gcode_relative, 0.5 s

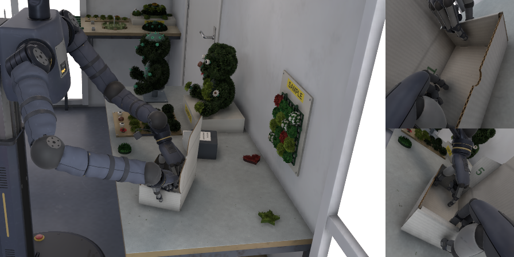R 496 -251 49, 10 19 -98, 31 93 21, 5, tips 14 31 125, 16 57 125, 6 46 64, -10 40 63, -21 39 57. L 512 -92 16, 0 1 -100, -64 77 0, 50, tips 14 -3 124, 14 -94 125, 6 -44 74, -10 -40 66, -21 -40 59. Base. Camera 543 -1702 1038, 2 89 -45, 100 1 7

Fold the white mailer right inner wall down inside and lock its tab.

T1 G91 G1 X16.9 Y-3.1 Z27.8 A0.6 B-2.0 C-1.0 S0.0
T2 G91 G1 X6.3 Y-6.5 Z19.7 A-0.6 B-0.4 C0.0 S48.1
T2 M100 (index) 1.5 2.7 0.2
